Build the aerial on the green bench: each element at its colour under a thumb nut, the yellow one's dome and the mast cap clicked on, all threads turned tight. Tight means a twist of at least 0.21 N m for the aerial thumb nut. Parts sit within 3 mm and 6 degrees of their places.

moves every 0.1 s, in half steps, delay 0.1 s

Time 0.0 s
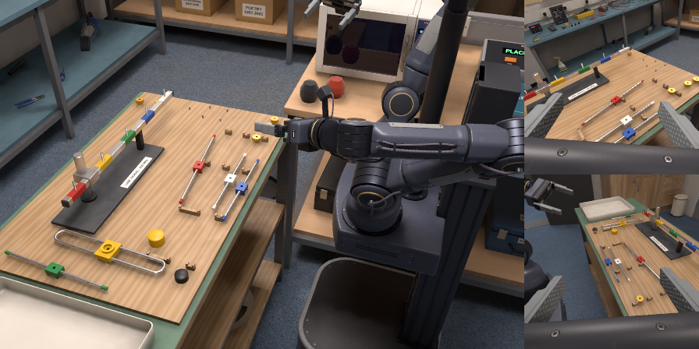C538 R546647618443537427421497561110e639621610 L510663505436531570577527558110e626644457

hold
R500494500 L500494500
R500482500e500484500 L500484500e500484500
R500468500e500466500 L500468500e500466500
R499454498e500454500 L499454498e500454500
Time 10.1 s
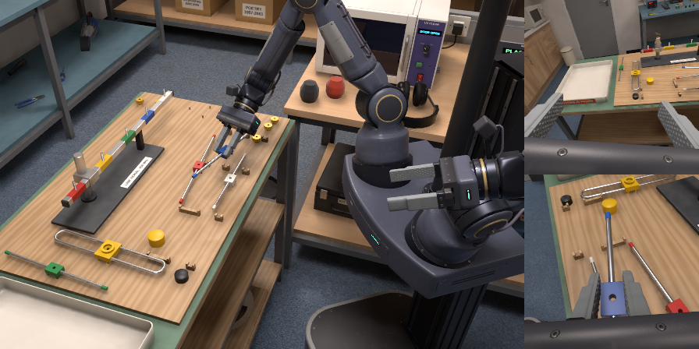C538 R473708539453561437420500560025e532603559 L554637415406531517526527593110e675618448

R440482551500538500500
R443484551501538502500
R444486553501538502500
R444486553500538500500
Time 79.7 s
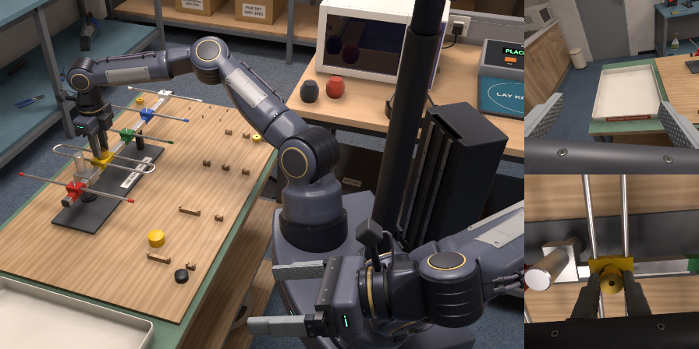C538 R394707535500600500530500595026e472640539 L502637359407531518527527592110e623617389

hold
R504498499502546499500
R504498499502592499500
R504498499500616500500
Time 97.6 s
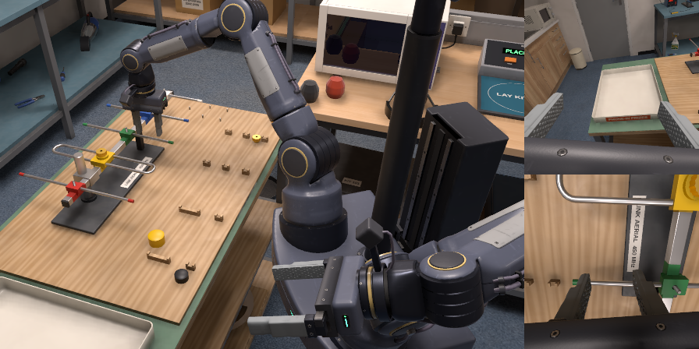C538 R426703554500600500402500517048e493609531 L502637359407531518527527592110e623617389

R571514540500460500500
R570516538500460500500
R571516540499460498500
R571518540499460498500
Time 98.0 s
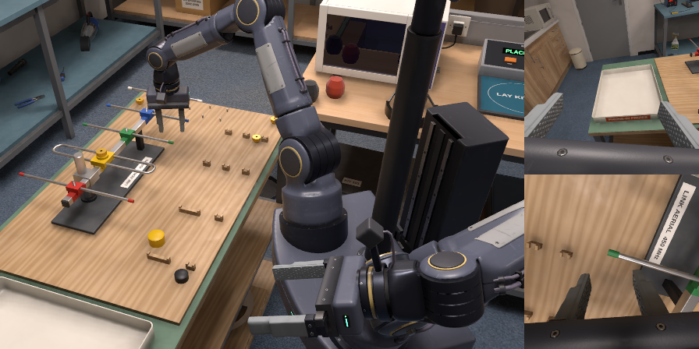C538 R440705562499600500401499490048e501607533 L502637359407531518527527592110e623618390

R568518539500462500500
R571522540500462500500
R570522538500462500500
R571524540500460500500
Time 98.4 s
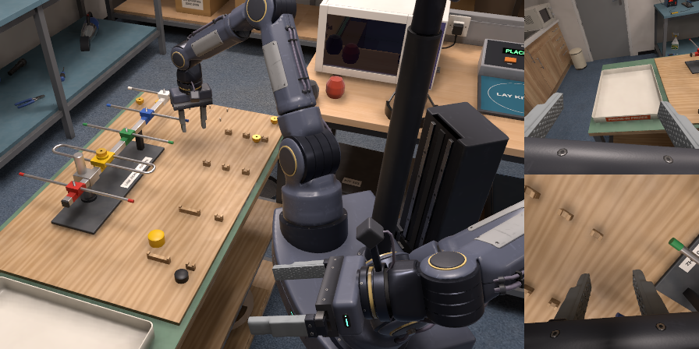C538 R456710571500600500408500460048e508605535 L502637359407531518527527592110e623618389

R568524539500460500500e527506516
R568526539500460500500e529508519
R570526538500462500500
R570528538500462500500
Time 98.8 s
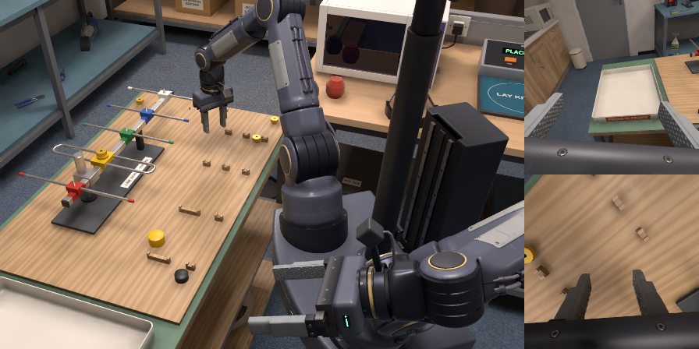C538 R471716580500600499424499436048e514607538 L502637359407531519527527592110e623618390

R567530537502460499500
R568530539502460499500
R568530539500462500500
R568530539500462500500
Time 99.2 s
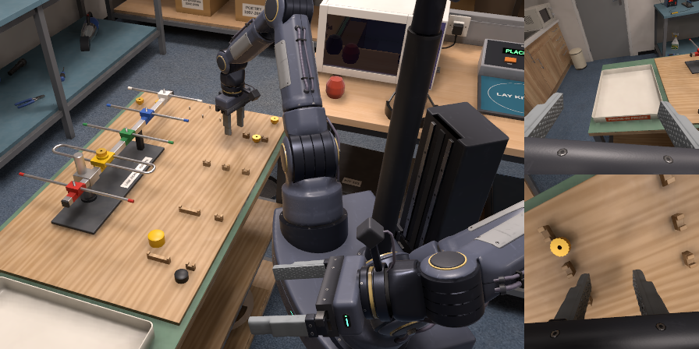C538 R485722588500600500444500417048e519610543 L502637359407531519527527592110e623618389

R563528535500464500500
R552522528502470499500
R537516521502478499500
R518508510500488500500
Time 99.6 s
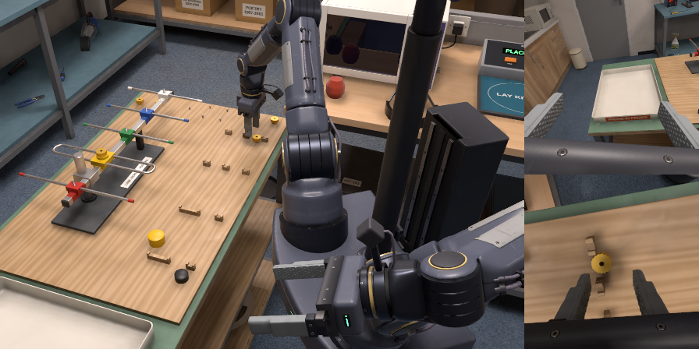C538 R496727594500600499463499407048e523613547 L502637360407531519527527592110e623618389

R507502503
hold
hold
hold
hold
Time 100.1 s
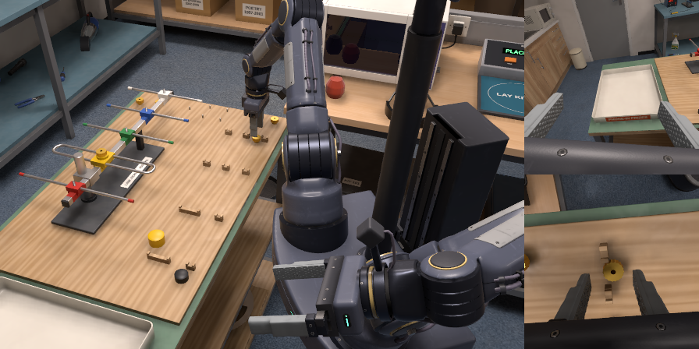C538 R499729596500600499468499405048e525614548 L502637359407531518527527592110e623618390

R498498497
hold
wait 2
R501512497e505508508
R501526497e506516513
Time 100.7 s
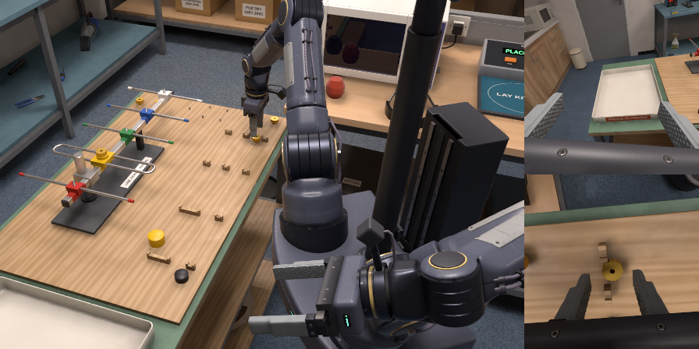C538 R498729596500600499468499405048e524614548 L502637359407531518527527592110e623618390

R501534497
R501530497502500499460
R501518497502500499460
R501508497500500500460
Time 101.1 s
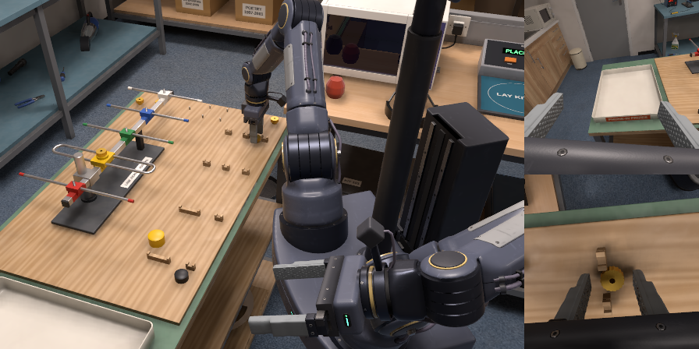C538 R499735595501600500468500405048e525618550 L502637360407531518527527592110e623618390

hold
hold
R499498498501500502465
hold
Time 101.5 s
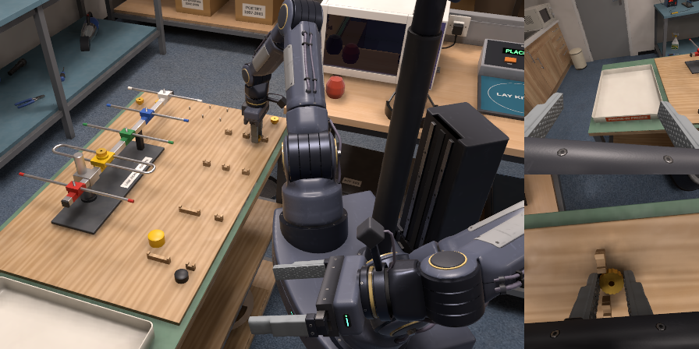C538 R499736595500600499468500405027e525618551 L502637359407531518527527592110e623618390

hold
hold
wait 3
R498474497
R493450493500496500500
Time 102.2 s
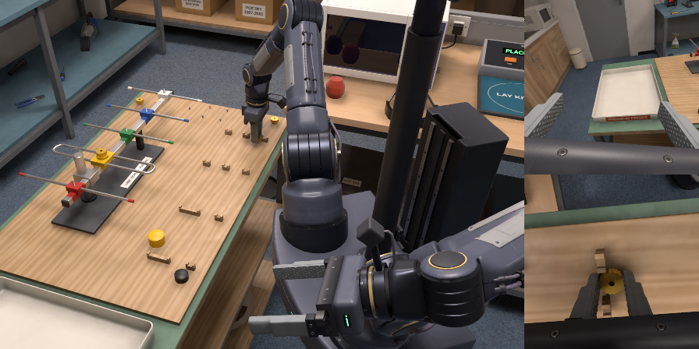C538 R499736595500600500468500405027e525618551 L502637360407531518527527592110e623618390

R474432479502490499500
R454432463499484498500
R436440449500478500500
R425450439500474500500
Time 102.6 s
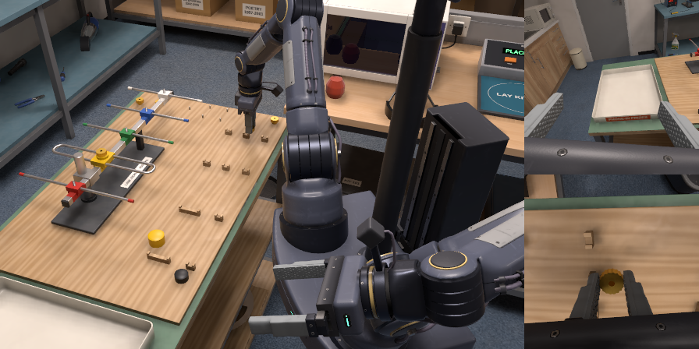C538 R490721589500600500478500402027e522609542 L502637359407531518527527592110e623618390

R420456432500472500500
R419456434500472500500
R420458435500472500500e488482477
R420458435500472500500
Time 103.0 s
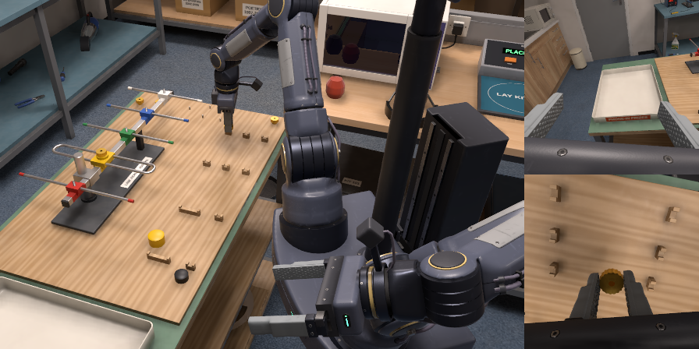C538 R474712576500600501498501400027e518604535 L502637359407531518527527593110e623618390

R419460434498472501500
R418462432498472501500
R415464431500472500500
R415468431500470500500
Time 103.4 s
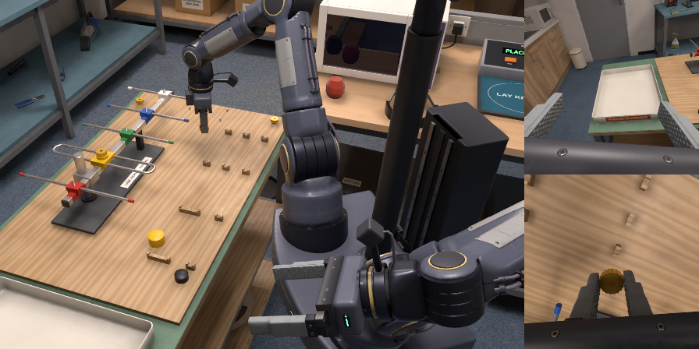C538 R457705562500600500518500402027e514602533 L502637359407531518527527592110e623618390

R414472430500470500500
R418476432500470500500
R414478430500470500500e462526518
R415480431500470500500
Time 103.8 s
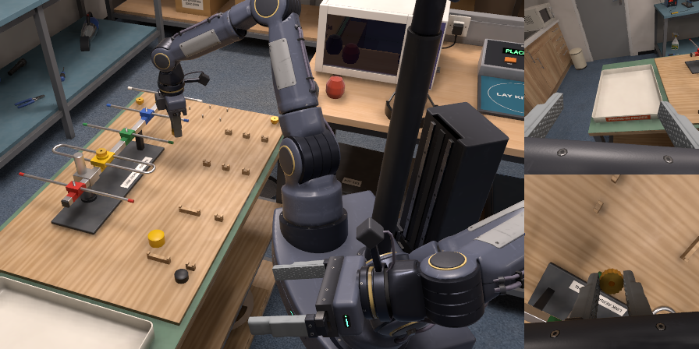C538 R439699548500600500539500408027e507606535 L502637359407531518527527592110e623618390

R415484431498472501500
R414486430498470501500
R414488430500470500500
R415488431501470502500
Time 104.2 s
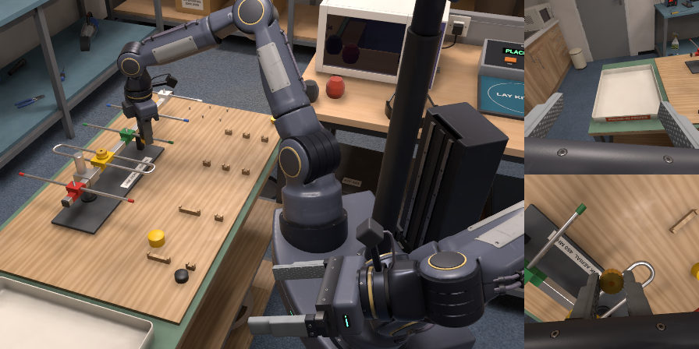C538 R423697536501600500555499417027e498611536 L502637359407531518527527592110e623618390

R414490430501470502500
R415492431500470500500
R414494430500470500500e420552476
R417496430499470503500e420554469
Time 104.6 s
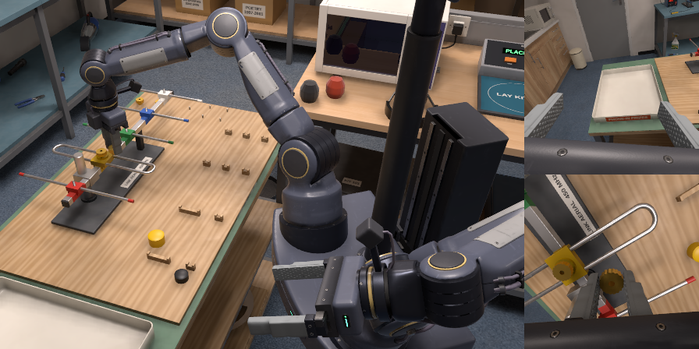C538 R403695520501600500574499433027e478622532 L502637359407531518527527593110e623618390

R417498430499470503500
R423498436501472502500
R432498444500476500500
R453498461500484500500
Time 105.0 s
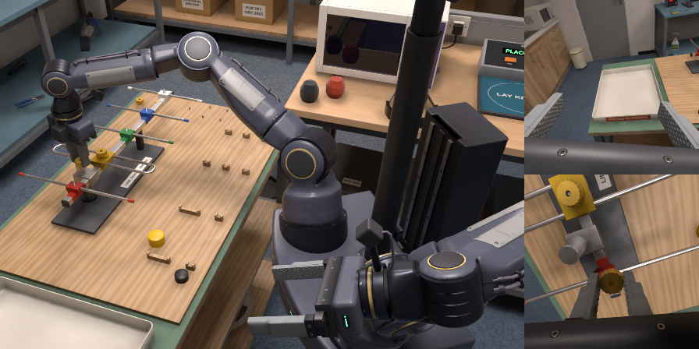C538 R388695507500600500585500447027e466631525 L502637359407531518527527593110e623618390

R474496479
R493496493501496502500
hold
hold
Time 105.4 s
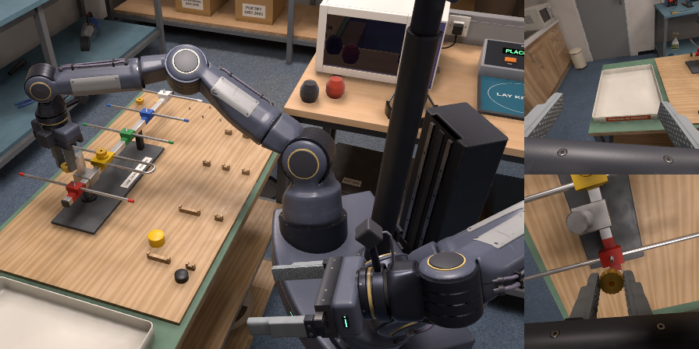C538 R383695503500600500588500452027e460635518 L502637359407531518527527592110e623618390

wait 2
R504498502
R507498503
R506498501
hold
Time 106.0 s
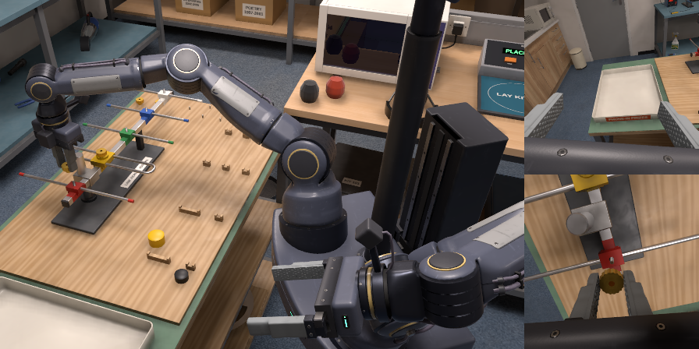C538 R383695504500600500588500452027e460635519 L502637359407531518527527593110e623618390

hold
R504506502
R507516507
R508522509
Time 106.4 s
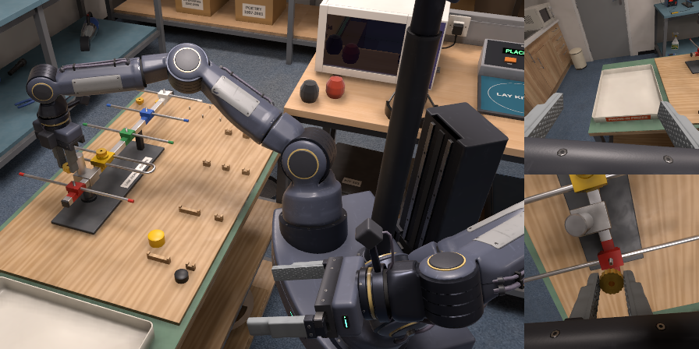C538 R384696504500600500588500452027e460635519 L502637359407531518527527593110e623618390

R507522507
R505518504
R503516501
R502512499
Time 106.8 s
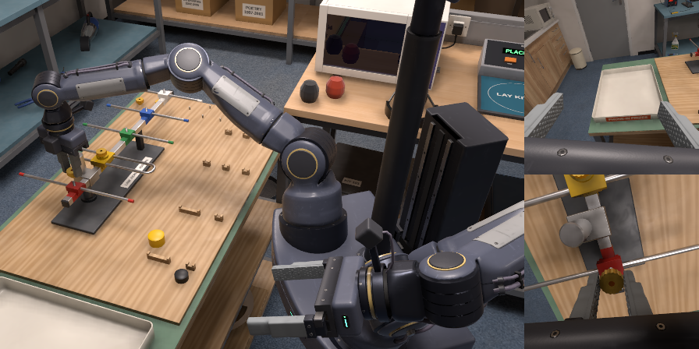C538 R384701505500600500588500452027e461636521 L502637359407531518527527592110e623618390

R501510497
R499508496
R498508494
R499508496
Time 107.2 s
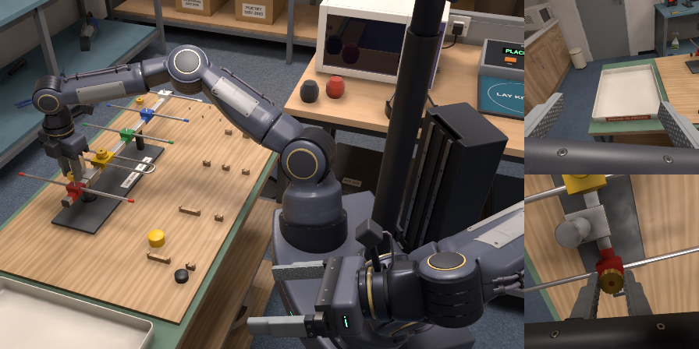C538 R384704505500600500588500452027e460637521 L502637359407531518527527592110e623618390

R502508499
R503510501
R503512501
R503508501
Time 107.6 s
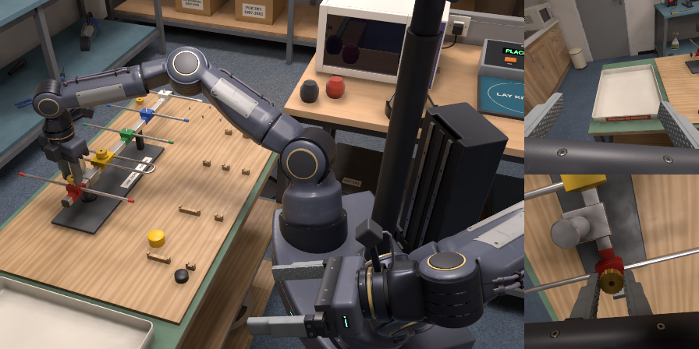C538 R384706505500600500588500452027e460638521 L502637359407531518527527592110e623618390

R503502501
hold
hold
R503500501500546500500e501500502
R503502501500590500500
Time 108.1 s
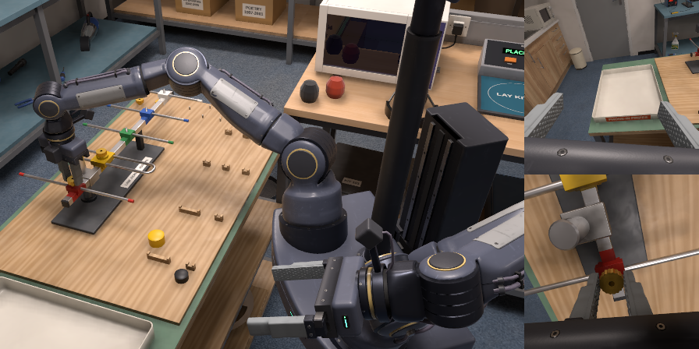C538 R384706505500600500583500444027e460638521 L502637359407531518527527593110e623618390

R503502501500612500500
R503502501501612502500
R503502501501614502500e501490494
R503502501500612500500
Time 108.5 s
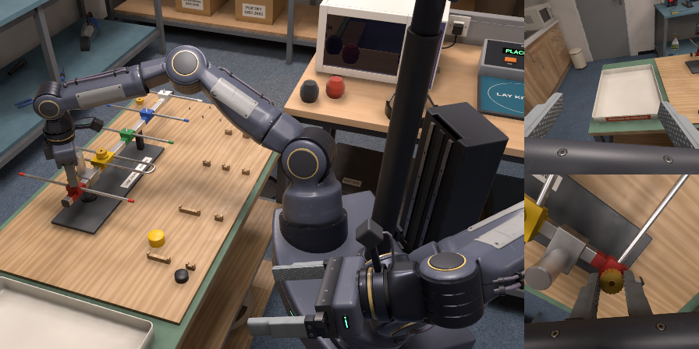C538 R384707505500600500527500404027e460636520 L502637359407531518527527593110e623618390

R503502501500612500500
R503502501500612500500
R502502503500612500500
R502502503500612500500e499494491
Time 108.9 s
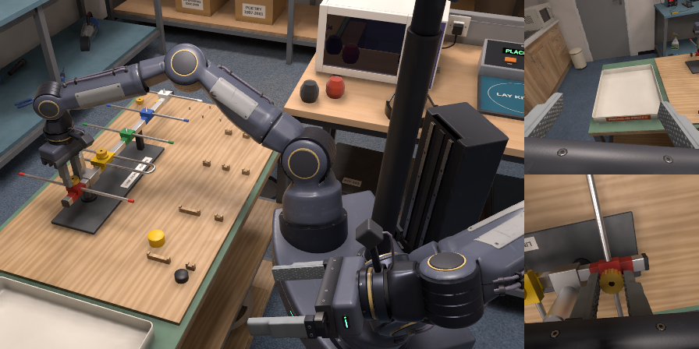C538 R384707504500600500449500414027e460634518 L502637359407531518527527593110e623618390

R502502503500612500500
R504502502500614500500
R504502502502614499500
R504502502502614499500e498494489
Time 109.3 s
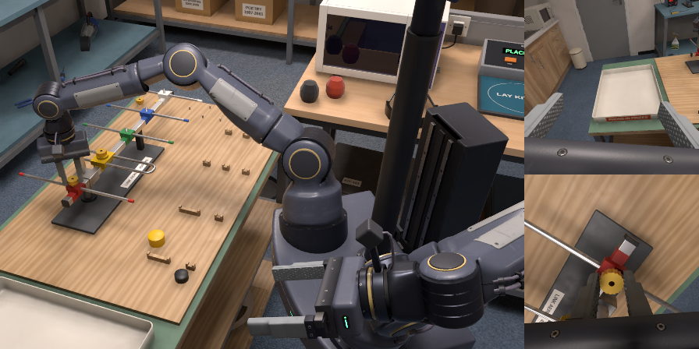C538 R384707504500600500403500477027e460632515 L502637359407531518527527593110e623618390

R504502502500612500500
R504502502500614500500
R504502502502612499500
R504502502502608499510
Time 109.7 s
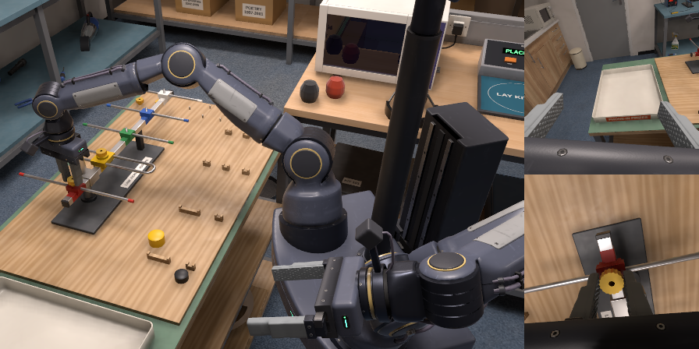C538 R383707504500600500421500562027e460630512 L502637359407531518527527593110e623617390

R504502502502572499500
R504502502500534500500
R504502502500512500500
R504502502500500500500
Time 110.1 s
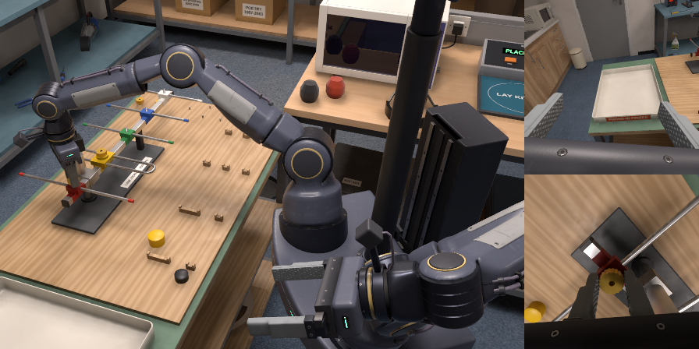C538 R384707505500600500447500585037e460629510 L502637359407531519527527592110e623618389

R503496501500458500500e499506510
R503496501500412500500
R502498499500388500500
R502498499500382500500
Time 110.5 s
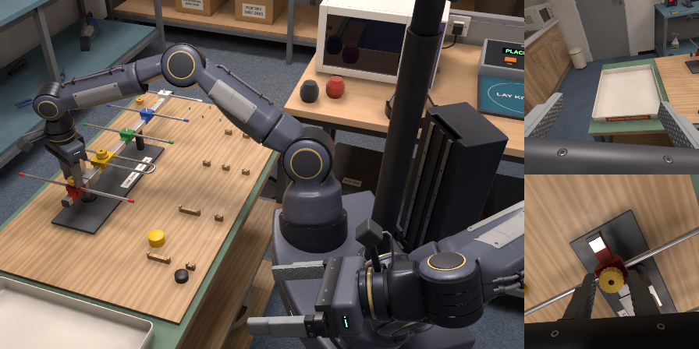C538 R384707505500600500419500558037e460630512 L502637359407531519527527592110e623618390

R502498499500382500500e499512517
R502498499500384500500
R503498501500384500500
R502498499500382500500
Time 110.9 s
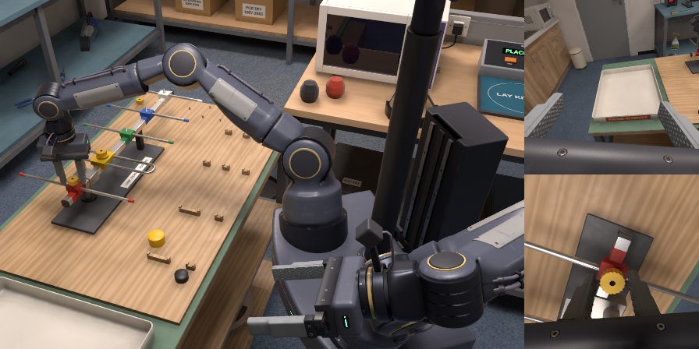C538 R384707505500600500402500479037e460632515 L502637359407531518527527592110e623617389

R502498499500382500500
R502498499500384500500e500514514
R503498501500380500500
R503498501500382500500
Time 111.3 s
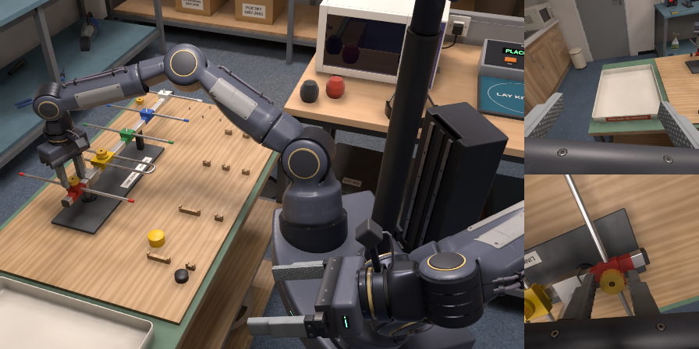C538 R384707505500600500461500408037e460635518 L502637359407531519527527592110e623618390

R502498499500384500500
R502498499500382500500
R502498499500380500500e499516513
R503498501500380500500
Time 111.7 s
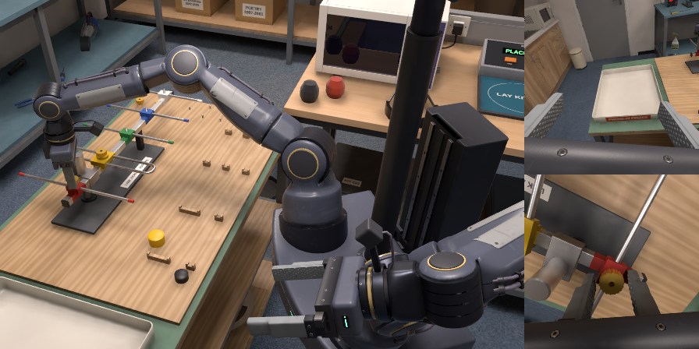C538 R384707505500600500531500405037e460636519 L502637359407531518527527593110e623618390

R502498499500382500500
R502496499500382500500
R503498501500384500500
R503498501500382500500e499516513
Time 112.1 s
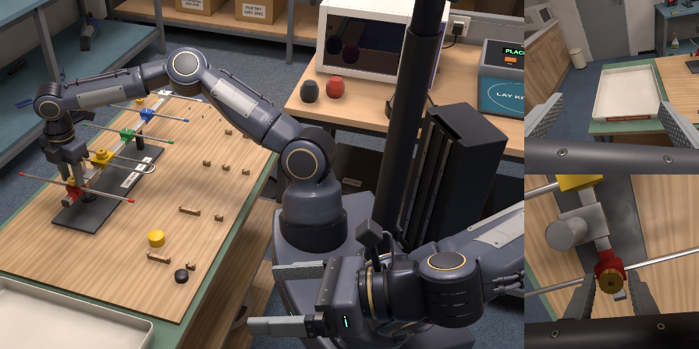C538 R384707504500600500592500460037e460638521 L502637359407531518527527593110e623618390

R502498499500384500500
R502498499500382500500
R502498499500382500500
R502498499500382500500
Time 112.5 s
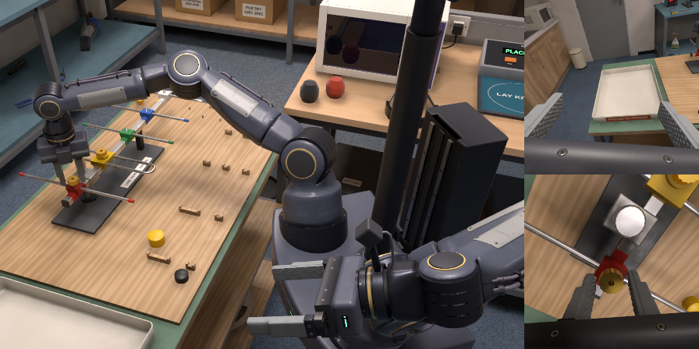C538 R384707505500600500592500540037e459641523 L502637359407531518527527592110e623618390

R502498499498382501500e499514510
R503498501500390500478
R503498501500420500500
R502498499500456500500
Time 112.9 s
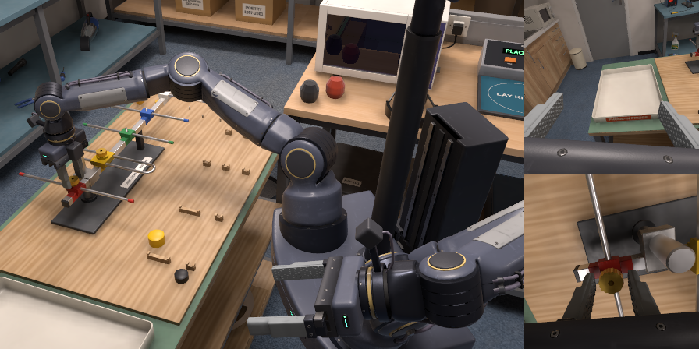C538 R384707504500600500531500595032e459643524 L502637359407531518527527592110e623618390

R502498499500484500500
hold
hold
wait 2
R502498499500546500500
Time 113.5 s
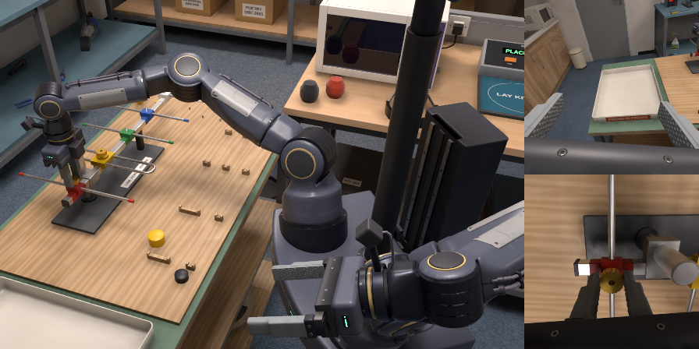C538 R384707504500600500524500597027e459643524 L502637359407531518527527592110e623618390

R502498499500592500500
R502498499500614500500e501494497
R502498499500616500500
R503498501500618500500
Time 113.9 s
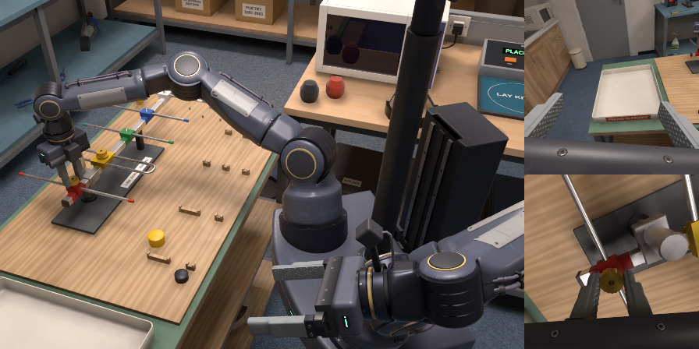C538 R384707504500600500568500573027e459642524 L502637359407531518527527593110e623618390

R503498501500618500500
R503498501500618500500e501492494
R503498501500618500500
R503500501502616499500
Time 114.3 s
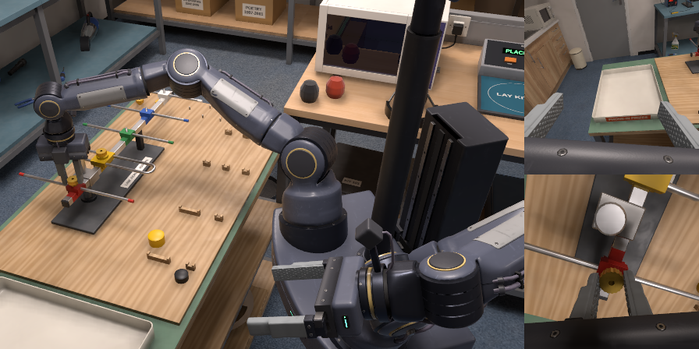C538 R384707504500600499600500498027e459640523 L502637359407531518527527593110e623618390

R503500501502618499500
R503500501500616500500e500490493
R503500501500618500500
R503500501500618500500
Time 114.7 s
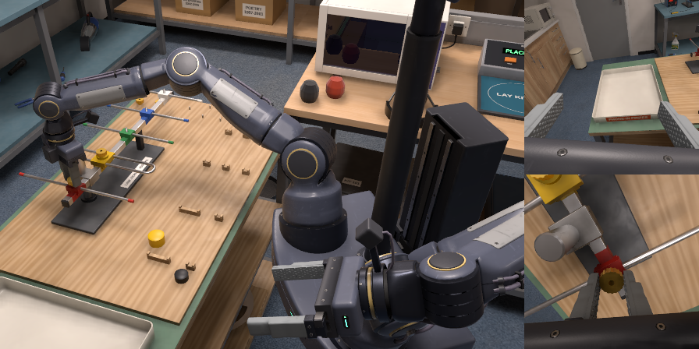C538 R383707504500600500567500426027e460638521 L502637359407531518527527593110e623618390

R504500499500618500500e500490493
R504500499502616499500
R504500499502618499500
R504500499500614500500
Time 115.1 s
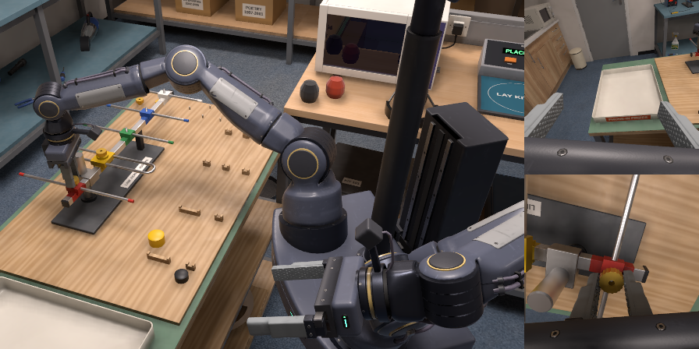C538 R383707504500600500489500401027e460635519 L502637359407531518527527592110e623618390

R504500499500616500500e499492491
R504500499500616500500
R504500499500620500500
R503500498500618500500
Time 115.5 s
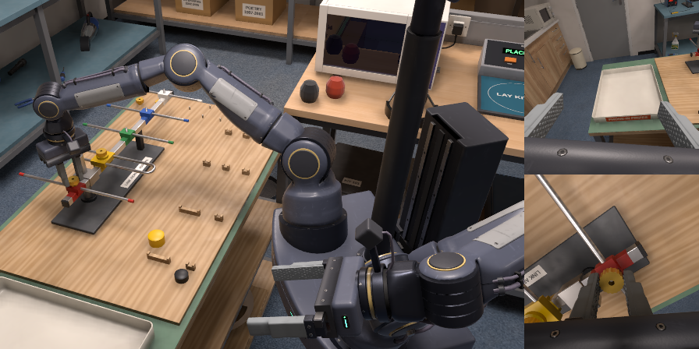C538 R383707505500600500420500440027e460633516 L502637359407531518527527593110e623618390

R503500498500616500500e498494489
R503500498500614500500
R503500498500614500500
R503500498500618500500
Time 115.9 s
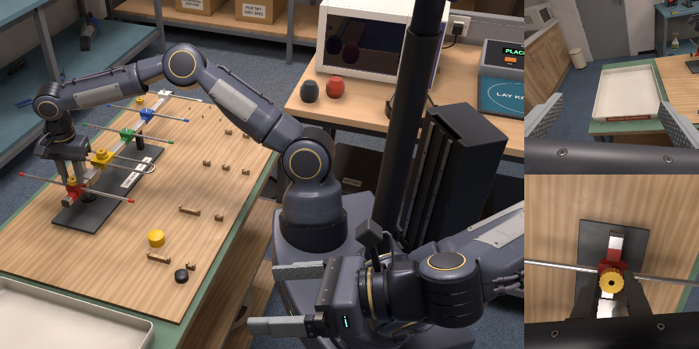C538 R384707505500600500402500519027e460631514 L502637359407531518527527592110e623618390

R503500498500610500510
R502500499500574500500
R502500499500536500500
R502500499500512500500
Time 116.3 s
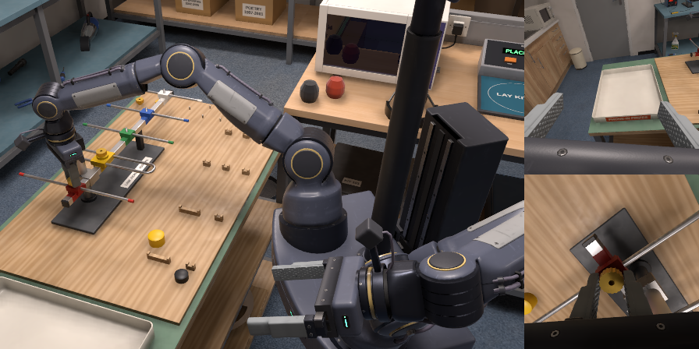C538 R384707505500600500439500579029e459629510 L502637359407531518527527593110e623618390

R502496499500500500500
R503496501500458500500e500506512
R503498501500412500500
R501500502500388500500
